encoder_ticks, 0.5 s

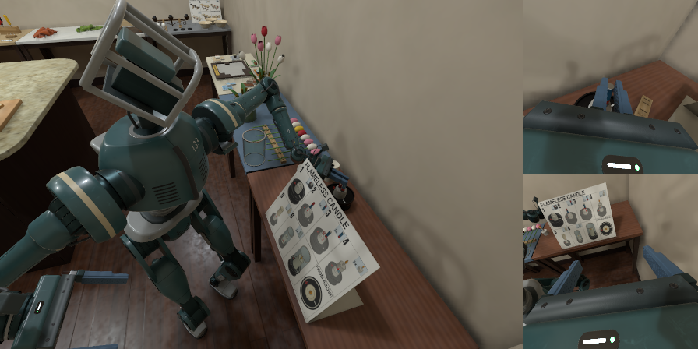R joints -38 54 76 139 -57 75 -26, 288 -298 335, 56 68 -47, 78 -63 2, 110. L joints 74 100 -114 120 -40 -38 -54, 437 487 139, 94 19 -28, 19 -98 -1, 13. Torso joints 397. Base. Camera 591 -271 817, -44 59 -68, 80 60 1
1613,2662,2910,3629,1396,2905,1752,110,2893,3183,752,3415,1596,1613,1433,13,397,0,0,2048

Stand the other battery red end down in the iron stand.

1613,2663,2909,3629,1396,2905,1752,110,2886,3164,727,3396,1545,1587,1485,0,397,0,0,2048
